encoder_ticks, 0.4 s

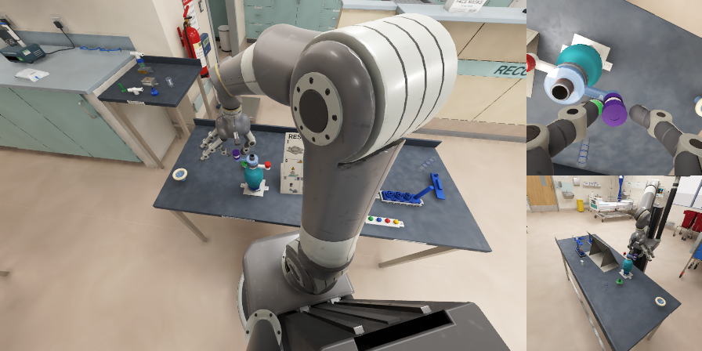R joints -18 7 -1 111 -16 71 -94, 493 147 263, 1 6 -100, 2 100 6, 35, tips 0 -30 176, 30 124 157, 0 28 178, -30 125 157. Torso joints 684. Base. Camera 10 142 781, 55 -12 -82, -21 -98 0
1845,2123,2036,3315,1867,2858,984,35,0,-30,176,30,124,157,0,28,178,-30,125,157,684,0,0,2048

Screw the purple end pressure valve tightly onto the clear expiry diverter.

1879,2141,2073,3293,1851,2895,545,25,0,-25,176,30,124,157,0,23,178,-30,125,157,684,0,0,2048
